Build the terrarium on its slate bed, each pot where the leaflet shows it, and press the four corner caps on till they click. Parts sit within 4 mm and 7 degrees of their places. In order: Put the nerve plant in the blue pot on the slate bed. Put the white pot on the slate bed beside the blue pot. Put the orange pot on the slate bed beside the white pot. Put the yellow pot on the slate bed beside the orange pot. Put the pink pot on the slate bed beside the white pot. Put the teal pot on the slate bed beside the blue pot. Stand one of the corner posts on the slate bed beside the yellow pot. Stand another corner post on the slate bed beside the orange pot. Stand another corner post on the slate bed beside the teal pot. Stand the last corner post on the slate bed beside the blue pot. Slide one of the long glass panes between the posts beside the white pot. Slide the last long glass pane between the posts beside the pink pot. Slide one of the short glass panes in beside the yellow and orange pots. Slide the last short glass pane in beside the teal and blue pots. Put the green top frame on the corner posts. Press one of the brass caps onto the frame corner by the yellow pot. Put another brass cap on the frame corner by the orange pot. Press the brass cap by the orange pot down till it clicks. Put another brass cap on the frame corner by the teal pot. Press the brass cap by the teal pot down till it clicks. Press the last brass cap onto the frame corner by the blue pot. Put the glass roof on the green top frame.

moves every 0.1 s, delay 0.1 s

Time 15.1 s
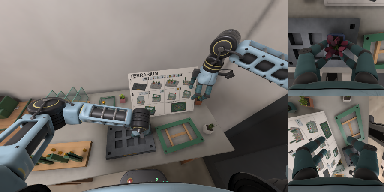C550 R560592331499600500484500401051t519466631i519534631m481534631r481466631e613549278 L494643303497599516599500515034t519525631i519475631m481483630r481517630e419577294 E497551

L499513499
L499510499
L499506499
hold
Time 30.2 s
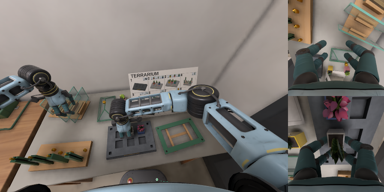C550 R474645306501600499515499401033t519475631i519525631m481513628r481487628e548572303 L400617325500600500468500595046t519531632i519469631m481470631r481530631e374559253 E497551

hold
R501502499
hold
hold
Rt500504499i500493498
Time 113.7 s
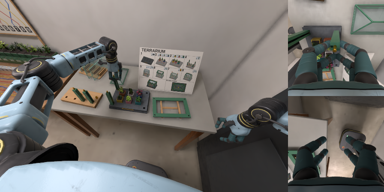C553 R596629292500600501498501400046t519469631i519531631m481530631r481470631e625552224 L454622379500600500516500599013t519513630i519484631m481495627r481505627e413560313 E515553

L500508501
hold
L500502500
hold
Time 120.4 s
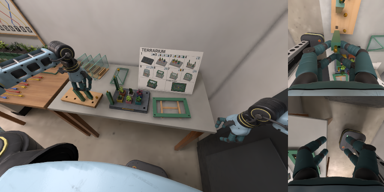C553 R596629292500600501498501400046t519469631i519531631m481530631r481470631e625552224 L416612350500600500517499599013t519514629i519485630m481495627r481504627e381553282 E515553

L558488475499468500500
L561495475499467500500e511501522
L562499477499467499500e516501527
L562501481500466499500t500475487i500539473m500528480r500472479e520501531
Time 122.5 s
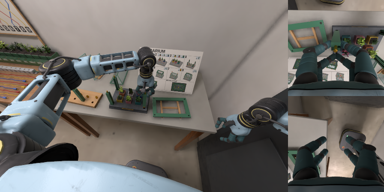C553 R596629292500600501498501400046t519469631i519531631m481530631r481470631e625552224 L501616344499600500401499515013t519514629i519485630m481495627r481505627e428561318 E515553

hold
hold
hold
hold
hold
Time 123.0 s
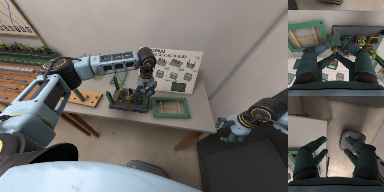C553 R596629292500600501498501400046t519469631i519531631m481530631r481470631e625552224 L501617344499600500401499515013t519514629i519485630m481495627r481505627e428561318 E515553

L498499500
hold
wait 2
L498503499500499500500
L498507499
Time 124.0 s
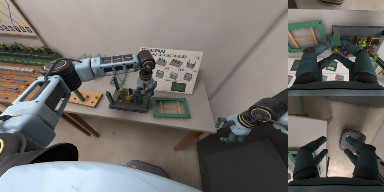C553 R596629292500600501498501400046t519469631i519531631m481530631r481470631e625552224 L500620344500600500401500514013t519514629i519485630m481495627r481505627e428562318 E515553

L496509499
L496509499
hold
hold
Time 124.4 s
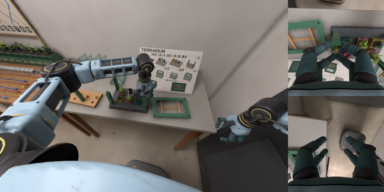C553 R596629292500600501498501400046t519469631i519531631m481530631r481470631e625552224 L499624344500600500401500514013t519514629i519485630m481495627r481505627e427564318 E515553

hold
L499501500t500481491i500531481m500522485r500478485
Lt500493498i500512496m500508496r500492496
Lt500501500i500499500m500499500r500501500
Lt500503500i500497500m500497500r500503500
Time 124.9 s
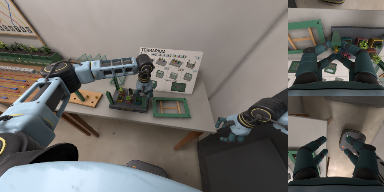C553 R596629292500600501498501400046t519469631i519531631m481530631r481470631e625552224 L499624344500600500401500514014t519515630i519485630m481494627r481506627e427564318 E515553

Lt500504500i500495500m500495500r500504500
L499500499t500510500i500490500m500486502r500514502
Lt500509501i500492500m500485503r500515503
Lt500505501m500487503r500513503
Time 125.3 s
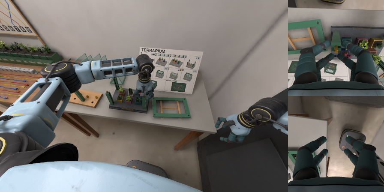C553 R596629292500600501498501400046t519469631i519531631m481530631r481470631e625552224 L499624344500600500401500514030t519523630i519477631m481485628r481514629e427564317 E515553

Li500498500r500508502
Lm500496501r500505501
L499497499
L499487499m500498500
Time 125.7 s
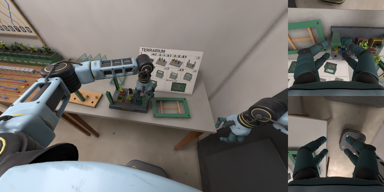C553 R596629292500600501498501400046t519469631i519531631m481530631r481470631e625552224 L499624344500600500401500514036t519526631i519474631m481476631r481525631e427564318 E515553

L499474499
L497463499500501500500
L492459500500503500500
L476464501500510501500
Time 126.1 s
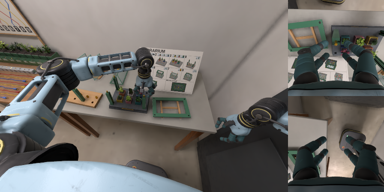C553 R596629292500600501498501400046t519469631i519531631m481530631r481470631e625552224 L499615344500600500401500515036t519526631i519474631m481474631r481525631e426561318 E515553

L458471504500519501500
L442481505500525500500e456487485
L435489506499529500500
L433494505499530500500
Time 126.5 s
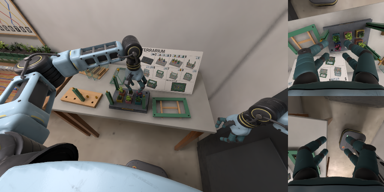C553 R596629292500600501498501400046t519469631i519531631m481530631r481470631e625552224 L484606346500600501407500536036t519526631i519474631m481474631r481525631e416556315 E515553

L433496505499530501500
L434497506500530501500
L434498506500530501500
L433498505500531501500
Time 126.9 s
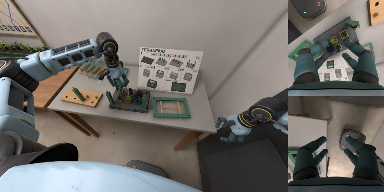C553 R596629292500600501498501400046t519469631i519531631m481530631r481470631e625552224 L462604348501600500426500567036t519526631i519474631m481474631r481525631e400554306 E515553

L433498505500530501500
L433497505500530501500
L434497506500530501500
L434497506500530501500
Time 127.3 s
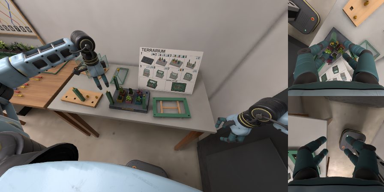C553 R596629292500600501498501400046t519469631i519531631m481530631r481470631e625552224 L439603350501600500455500589036t519526631i519474631m481474631r481525631e389553295 E515553

L434497505500530501500
L434498505500530501500
L435499505500530501500
L436504505501530500500
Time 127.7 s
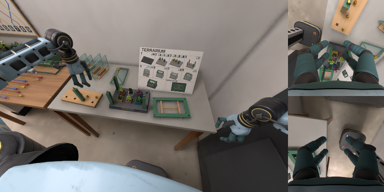C553 R596629292500600501498501400046t519469631i519531631m481530631r481470631e625552224 L416603353501600500490501599036t519526631i519474631m481474631r481525631e382552285 E515553

L440510505501528500500
L456517503501520501500
L474521501500512501500
L490517500
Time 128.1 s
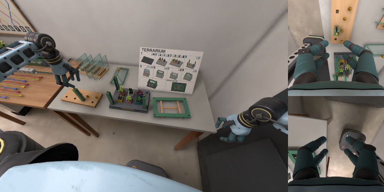C553 R596629292500600501498501400046t519469631i519531631m481530631r481470631e625552224 L397607355501600500519500598036t519526631i519474631m481474631r481525631e380552280 E515553

L497509500
hold
L500501499
hold
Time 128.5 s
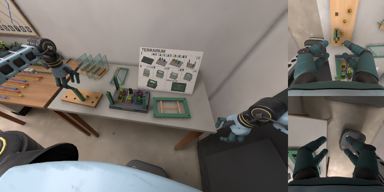C553 R596629292500600501498501400046t519469631i519531631m481530631r481470631e625552224 L395610355501600499522501598036t519526631i519474631m481474631r481525631e380552280 E515553

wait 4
L501499499
L502499499
hold
hold
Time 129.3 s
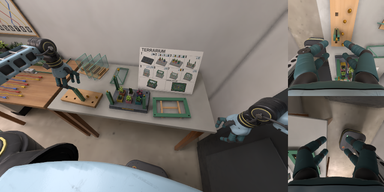C553 R596629292500600501498501400046t519469631i519531631m481530631r481470631e625552224 L396611355500600499522500598036t519526631i519474631m481474631r481525631e380552280 E515553

hold
L501511499501501500500
L502522499501502501500
L502531499
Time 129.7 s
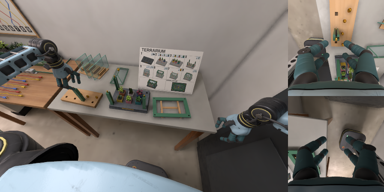C553 R596629292500600501498501400046t519469631i519531631m481530631r481470631e625552224 L396612355500600500523500597036t519526631i519474631m481474631r481525631e380553280 E515553

L501533499
L500527499
L500519498
L500510498
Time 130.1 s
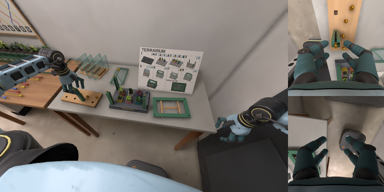C553 R596629292500600501498501400046t519469631i519531631m481530631r481470631e625552224 L396623355500600500524500597036t519526631i519474631m481474631r481525631e380554281 E515553

hold
hold
hold
Lt500494500i500505500m500505500r500494500
Lt500488500i500511500m500511500r500488500
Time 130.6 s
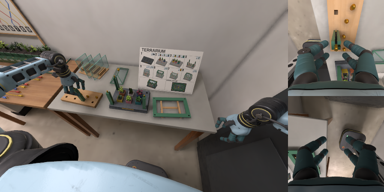C553 R596629292500600501498501400046t519469631i519531631m481530631r481470631e625552224 L396625355500600500524500597035t519525631i519474631m481474631r481525631e380555281 E515553

Lt500488500i500511500m500511500r500488500
Lt500495500i500510500m500510500r500495500
Lt500500499i500499500m500504500r500496500
Lt500498499i500501499m500500499r500499499
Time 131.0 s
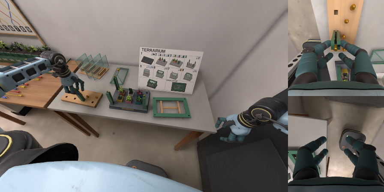C553 R596629292500600501498501400046t519469631i519531631m481530631r481470631e625552224 L396625355500600500524500597017t519516631i519483631m481485631r481515631e380555281 E515553

Lt500486495i500517493m500514494r500483493
Lt500477490i500532483m500528484r500470483
Lt500473485i500540474m500534477r500466476
L500498499t500476487i500537477m500525483r500475482
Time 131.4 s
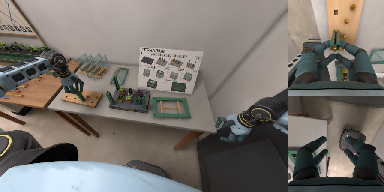C553 R596629292500600501498501400046t519469631i519531631m481530631r481470631e625552224 L396625355500600500524500597013t519513630i519483631m481494627r481504627e380555281 E515553

L500495499t500479489i500534480m500522485r500478485
L500486499t500481490i500532482m500520487r500480487
L501476499t500482491i500531483m500519488r500481488
L505466499500498500500i500530484m500518489r500482489
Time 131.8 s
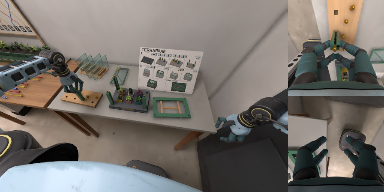C553 R596629292500600501498501400046t519469631i519531631m481530631r481470631e625552224 L396624355500600500524500597013t519513630i519483631m481494627r481504627e380554281 E515553

L511460500500495500500t500483492m500518490
L525458504500489500500i500529485m500517490r500483490e503495509
L540460507500483500500e508496518
L553467510500478500500t500484492r500484490e513497526
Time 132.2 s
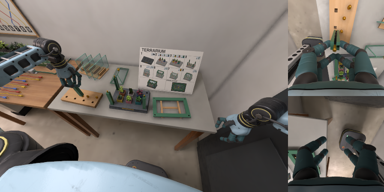C553 R596629292500600501498501400046t519469631i519531631m481530631r481470631e625552224 L402610356500600501516499599013t519513630i519483631m481494627r481504627e380553281 E515553

L561475511500474500500e517498532
L564482511500473499500
L564485511500472499500
L564486510500472499500
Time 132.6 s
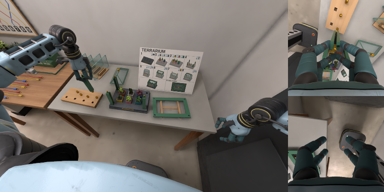C553 R596629292500600501498501400046t519469631i519531631m481530631r481470631e625552224 L422601360500600501485499599013t519513630i519483631m481494627r481504627e386552290 E515553

L564487511500472500500t500483492i500530484r500482489
L565487511500472500500
L565487511500472500500
L565487511500472499500
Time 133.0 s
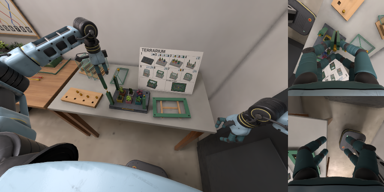C553 R596629292500600501498501400046t519469631i519531631m481530631r481470631e625552224 L445597364499600500453500588013t519513630i519483631m481494627r481504627e396552303 E515553

L564487511500472499500
L564487511501472499500
L564487511501472500500
L564487511501472500500
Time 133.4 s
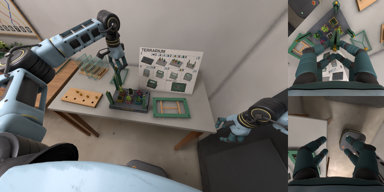C553 R596629292500600501498501400046t519469631i519531631m481530631r481470631e625552224 L467593368500600500426500567013t519513630i519483631m481494627r481504627e412551313 E515553

L564488511501472500500
L564494511501472499500
L562504510501472499500
L555520509501475499500
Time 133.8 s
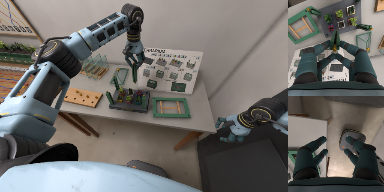C553 R596629292500600501498501400046t519469631i519531631m481530631r481470631e625552224 L490590373500600499408500539013t519513630i519483631m481494627r481504627e433548320 E515553

L544537508501480500500
L528551505502487500500
L514558503502493500500
L504552501
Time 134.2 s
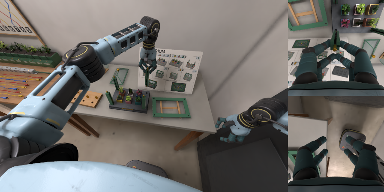C553 R596630292500600501498501400046t519469631i519531631m481530631r481470631e624552224 L505603375499600499401499517013t519513630i519483631m481494627r481504627e451551320 E515553

L499540500501499499500
L498523499
L498511499
hold
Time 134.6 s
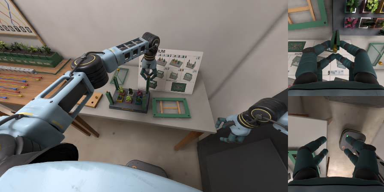C553 R596629292500600501498501400046t519469631i519531631m481530631r481470631e625552223 L506616376500600500401500515013t519513630i519483631m481494627r481504627e454558319 E515553

L498501499
hold
L498500499
hold
hold
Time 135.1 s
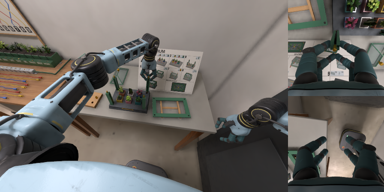C553 R596629292500600501498501400046t519469631i519531631m481530631r481470631e625552224 L506617376500600500401500515013t519513630i519483631m481494627r481504627e454559319 E515553

hold
hold
L498499498
L497499498
L496500498t500484493i500531483
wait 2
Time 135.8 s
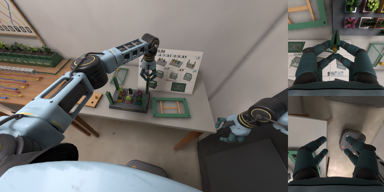C553 R596629292500600501498501400046t519469631i519531631m481530631r481470631e625552224 L505617376500600500401500515013t519513630i519483631m481494627r481504627e453559319 E515553

hold
L498502499500498500500
L498506499500497500500i500530484r500483490
L497509499500497500500
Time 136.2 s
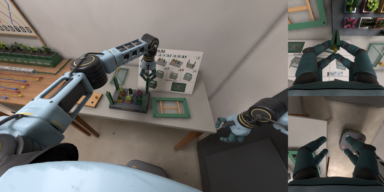C553 R596629292500600501498501400046t519469631i519531631m481530631r481470631e625552224 L505617376500600500401500515013t519513630i519484631m481494627r481504627e453559319 E515553

L497509498500498500500
L497509499
L496510499
L496510500
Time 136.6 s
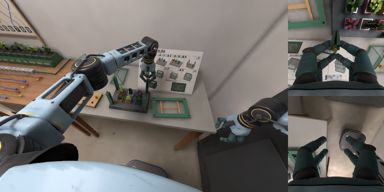C553 R596629292500600501498501400046t519469631i519531631m481530631r481470631e625552224 L505621376499600500401499512013t519513630i519484631m481494627r481504627e453561319 E515553

L496509500
hold
hold
hold
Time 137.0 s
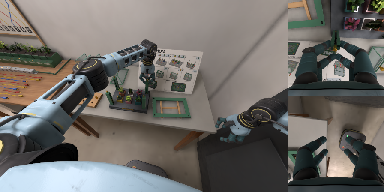C553 R596629292500600501498501400046t519469631i519531631m481530631r481470631e625552224 L504624376500600500401500512013t519513630i519484631m481494627r481504627e453562319 E515553

Lt500492497i500515494m500509496r500492496
Lt500500499i500501500m500501500r500501500
Lt500502500i500498500m500498500r500502500
Lt500503500i500496500m500496500r500503500
Lt500503500i500496500m500496500r500503500
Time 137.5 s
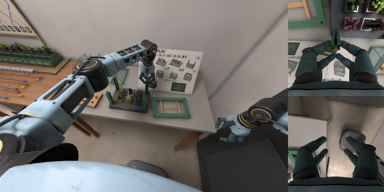C553 R596629292500600501498501400046t519469631i519531631m481530631r481470631e625552224 L504624376500600500401500512017t519515630i519482631m481493628r481507628e453562319 E515553

L499500498
Li500501500m500496501r500505501
Lt500501501i500501500m500494502r500508502
L498492499m500493502r500508502
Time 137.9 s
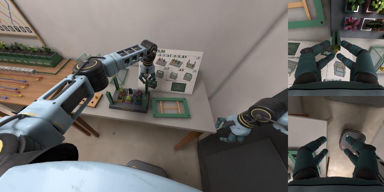C553 R596629292500600501498501400046t519469631i519531631m481530631r481470631e625552224 L504624376500600500401500512023t519518630i519479631m481489628r481509628e453562319 E515553

L498479499t500501500m500494502r500507502
L497466498t500501500
L494458497500501500500r500503501
L483460491500505500500
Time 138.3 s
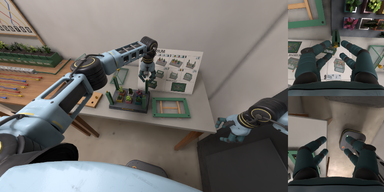C553 R596629292500600501498501400046t519469631i519531631m481530631r481470631e625552224 L504619376500600500401500512023t519519631i519480631m481482631r481518630e452560319 E515553

L465468483499512500500m500499500
L449478476499518499500
L439487471499522499500e427495492
L436493469499523500500e429496485
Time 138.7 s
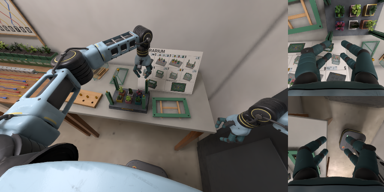C553 R596630292499600501498501400046t519469631i519531631m481530631r481470631e624552224 L494607372500600501403500523024t519520631i519480631m481481631r481519631e436556320 E515553

L436497469499523501500e435498480
L442498471498521501500
L451498476498517501500
L466499483498512500500
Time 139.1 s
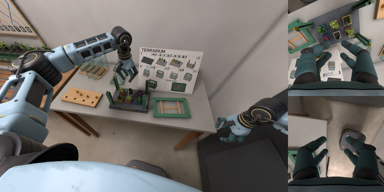C553 R596629292500600501498501400046t519469631i519531631m481530631r481470631e625552224 L476605363500600502411500546024t519520631i519480631m481480631r481519631e413555314 E515553

L481500490498507500500
hold
hold
hold
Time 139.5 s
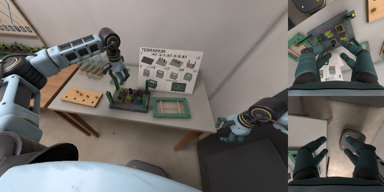C553 R596629292500600501498501400046t519469631i519531631m481530631r481470631e625552224 L465604358501600500418500558024t519520631i519480631m481480631r481519631e405554309 E515553

hold
L499499499
hold
L500499500
hold
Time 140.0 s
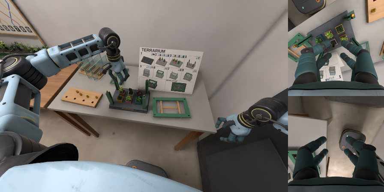C553 R596629292500600501498501400046t519469631i519531631m481530631r481470631e625552224 L465604358500600500418501558024t519520631i519480631m481480631r481519631e405554310 E515553

hold
hold
hold
B504504500
B511512500
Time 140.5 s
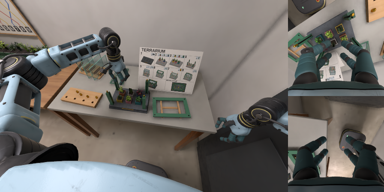C553 R596629292500600501498501400046t519469631i519531631m481530631r481470631e625552224 L465604358500600499418500558024t519520631i519480631m481480631r481519631e405554310 E515553

B518521500
B525529499
B532536499
B538541499
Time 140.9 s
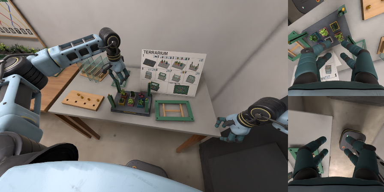C552 R595629293499600501497501400046t519469631i519531631m481530631r481470631e622552228 L464604359500600500418500558024t519520631i519480631m481480631r481519631e403555313 E515553

B542546500
B544549499
B545551499
B545550499
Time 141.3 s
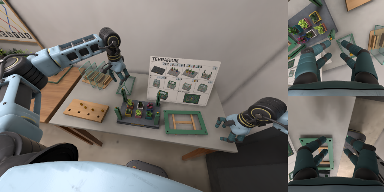C553 R596629292500600501498501400046t519469631i519531631m481530631r481470631e623552227 L465604358500600500418500558024t519520631i519480631m481480631r481519631e403554313 E515553

B544549500
B541546500
B537541499
B532535499
